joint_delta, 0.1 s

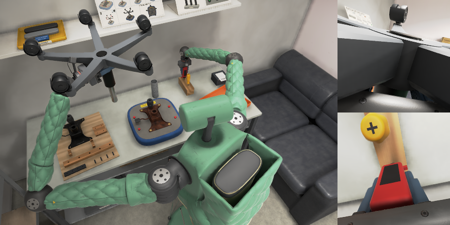R joints 99 57 -120 63 -75 71 -157, 884 -689 943, 0 0 -100, 35 94 0, 42. L joints 82 55 -33 120 144 -44 -19, 532 149 1638, -4 -100 7, -100 4 0, 49. Torso joints 729. Base. Camera -294 517 2251, 51 -44 -74, -67 -74 -3

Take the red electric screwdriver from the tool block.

R504502501502500505500490 L506499498497499498503490 T501 B500500500
